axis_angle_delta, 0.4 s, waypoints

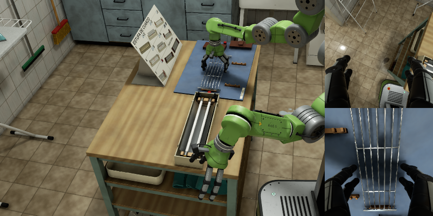R 451 -530 44, 0 0 -100, 97 -23 0, 100, tips 18 -58 147, 18 58 147, -18 58 147, -18 -57 147. L 505 398 274, 43 8 -90, 21 -98 1, 126, tips 18 74 147, 18 -74 147, -18 -74 147, -18 74 147. Base. Camera 464 1168 1246, 13 -75 -65, -99 -9 -10

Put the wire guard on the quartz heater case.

right position: 0.1 0.0 -0.6; rotation: -0.44 0.38 0.81 0.6; gripper: 9.0; thumb: 0.0 0.4 0.0; index: 0.0 -0.5 0.0; middle: 0.0 -0.7 0.0; ring: 0.0 0.1 0.0
left position: 0.0 0.0 0.0
base: 0.0 0.0 0.0
